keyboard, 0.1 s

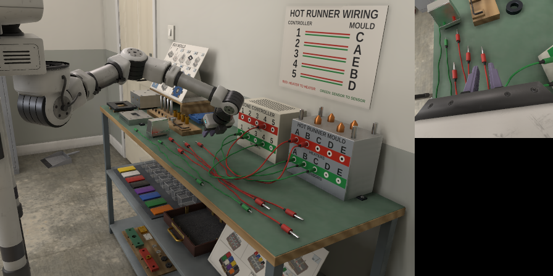R 17 430 1323, -34 70 63, 88 1 47, 21. Base. Camera 505, 1 32 95, 100 -3 0

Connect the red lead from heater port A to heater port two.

> a2 f5 w2
